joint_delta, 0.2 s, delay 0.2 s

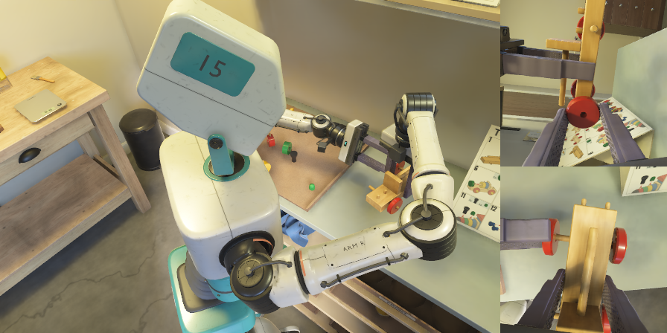R joints 107 15 -92 77 -75 96 47, 498 -50 203, 0 0 -100, 26 -97 0, 52. L joints 50 51 -63 106 -38 16 -152, 538 21 200, 43 -90 -4, -25 -7 -97, 46. Torso joints 316. Base. Camera -5 -581 987, 15 69 -70, 94 -32 -12

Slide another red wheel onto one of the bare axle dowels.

R501500500500500500500490 L514487484496491488510490
